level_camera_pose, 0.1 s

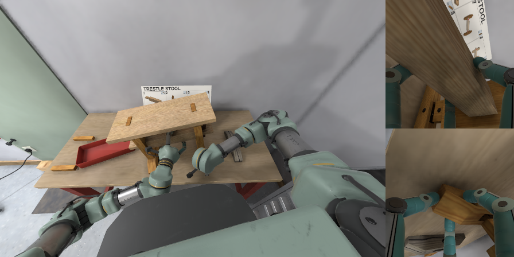R 63 639 323, 8 91 42, -19 -40 90, 43, tips 0 -26 145, 27 16 146, -27 15 146. L -92 514 392, 10 18 98, -14 -97 20, 69, tips 0 46 146, 36 -21 146, -36 -20 147. Base. Camera 669, 0 75 67, 100 0 0
R516660331508591542481460590043t500500500i500500500m500500500 L477629348510518598486403520069t500500500i500500500m500500500 B500500500

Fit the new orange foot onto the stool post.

R516660331507590542482459590027t500502499i474496489m526495489 L478628348509520598488403521055t500465489i480538484m510535489
